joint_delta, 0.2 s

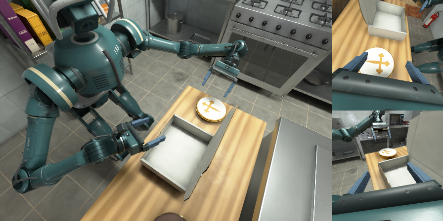R joints 22 51 -17 129 -89 48 -35, 422 -102 938, 40 88 -25, 91 -35 21, 104. L joints 66 40 -33 66 -75 105 -67, 539 241 934, -7 -75 -65, -100 8 1, 107. Torso joints 253. Base. Camera 589 -324 1458, -27 51 -82, 85 53 5

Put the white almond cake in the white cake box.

R673415364442389614624500 L549508427465472495457500 B500500500
